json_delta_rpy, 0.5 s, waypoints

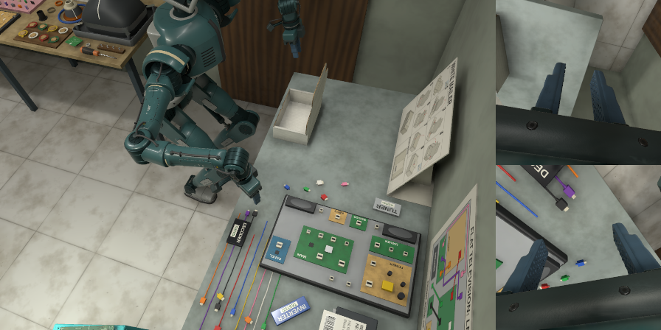R 427 -492 847, 3 15 -99, -87 49 4, 75. L 398 200 857, 21 -1 -98, 2 100 0, 30. Base. Camera 705 -1056 1876, -25 52 -81, 94 33 -7

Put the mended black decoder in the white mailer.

{"right": {"position": {"x": -6.0, "y": -93.2, "z": -21.2}, "rotation": {"roll": 1.7, "pitch": -2.8, "yaw": 21.9}}, "left": {"position": {"x": 0.1, "y": -0.1, "z": -0.4}}, "base": {"forward": 0.1, "left": 0.3, "turn_left": 0.0}}
